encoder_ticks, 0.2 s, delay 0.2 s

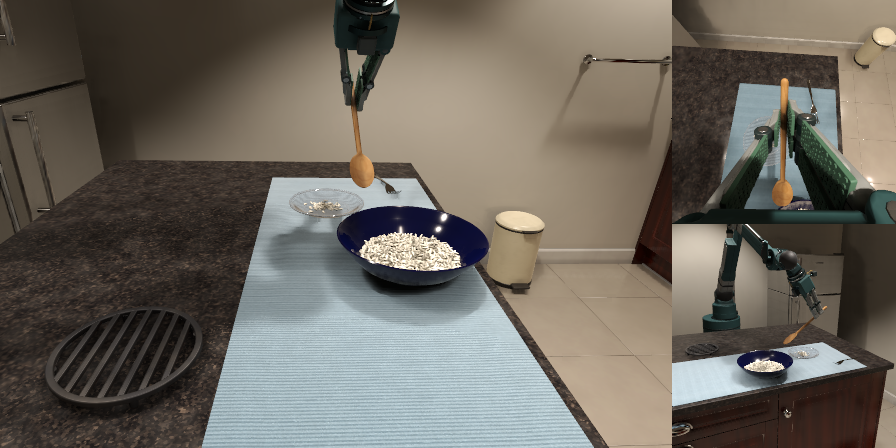R joints 39 32 114 35 89 92, 854 -446 257, 38 43 -82, 75 -67 -1, 11. Torso joints 189. Camera 96 -1080 394, 68 61 -41, 67 -74 2
2493,2411,3342,2447,3058,3100,11,189

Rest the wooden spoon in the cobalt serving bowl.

2528,2445,3322,2369,3071,3070,0,189
